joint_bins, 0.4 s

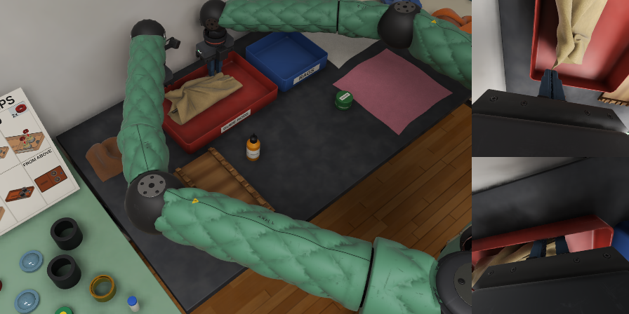R joints 84 7 -94 47 91 -80 40, 1021 40 17, 0 6 -100, 0 -100 -6, 17. L joints 86 33 -89 68 87 -87 -55, 988 259 82, 0 0 -100, -100 0 0, 1. Torso joints 666. Base. Camera 106 683 1091, 46 -37 -81, -62 -78 0

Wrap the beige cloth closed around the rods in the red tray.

128 127 128 127 128 128 128 26 128 128 128 128 128 128 128 7 128 128 128 128
